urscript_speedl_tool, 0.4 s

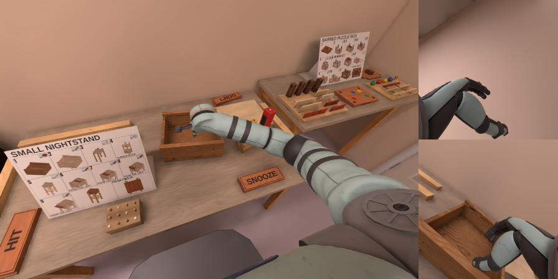R -55 506 467, -13 99 7, -11 -8 99, 44, tips 13 11 104, 18 68 105, 4 67 106. L -428 -40 356, -4 71 70, 5 71 -71, 64, tips 13 -1 104, 18 -78 105, 3 -78 106. Base. Head -19 47. Camera 1442, 1 77 63, 100 -2 0

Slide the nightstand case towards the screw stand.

speedl(in_tool([0.024, -0.027, 0.151, 0.00, -0.26, -0.05]), a=5) # right
rq_move(115) # right
set_thumb([0.000, 0.000, 0.000]) # right
set_index([0.000, 0.000, 0.000]) # right
set_middle([0.000, 0.000, 0.000]) # right
speedl(in_tool([-0.002, 0.001, 0.000, 0.00, 0.00, 0.00]), a=5) # left
rq_move(51) # left
set_thumb([0.000, 0.000, 0.000]) # left
set_index([0.000, 0.000, 0.000]) # left
set_middle([0.000, 0.000, 0.000]) # left
set_base([0.000, 0.000, 0.000])
set_head([0.00, 0.00])
